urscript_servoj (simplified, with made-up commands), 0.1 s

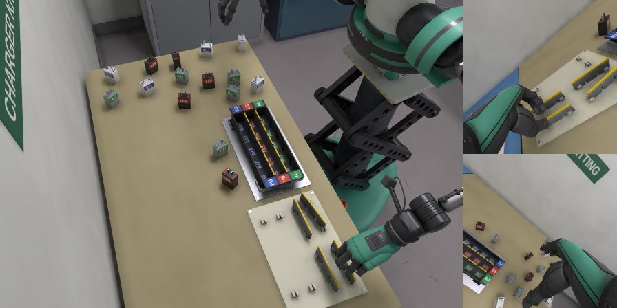R joints 116 51 -73 121 80 -98 67, 451 -128 1132, 0 0 -100, 100 0 0, 96, tips 15 -12 123, 21 106 124, 4 106 125, -13 107 122, -28 104 102. L joints 50 103 -63 105 97 -26 -3, 463 499 870, 9 -1 -100, -99 8 -9, 14, tips 15 -33 125, 24 -61 125, 7 -62 125, -10 -40 66, -22 -39 59. Torso joints 219. Base. Camera 857 701 1751, -24 -54 -80, -92 40 0
right: servoj([2.0269, 0.8982, -1.2700, 2.1116, 1.4028, -1.7032, 1.1711])
right: rq_move(0)
right: set_thumb([0.015, -0.012, 0.123])
right: set_index([0.021, 0.106, 0.124])
right: set_middle([0.004, 0.106, 0.125])
right: set_ring([-0.013, 0.107, 0.122])
right: set_little([-0.028, 0.104, 0.102])
left: servoj([0.8814, 1.8025, -1.0947, 1.8290, 1.6930, -0.4532, -0.0485])
left: rq_move(218)
left: set_thumb([0.015, -0.033, 0.125])
left: set_index([0.024, -0.061, 0.125])
left: set_middle([0.007, -0.062, 0.125])
left: set_ring([-0.010, -0.040, 0.066])
left: set_little([-0.022, -0.039, 0.059])
set_torso([0.219])
set_base([0.000, 0.000, 0.0000])

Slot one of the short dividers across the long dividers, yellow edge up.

left: servoj([0.8524, 1.7912, -1.0973, 1.8533, 1.5985, -0.4252, 0.0384])
left: rq_move(219)
left: set_index([0.023, -0.062, 0.125])
left: set_little([-0.021, -0.039, 0.059])
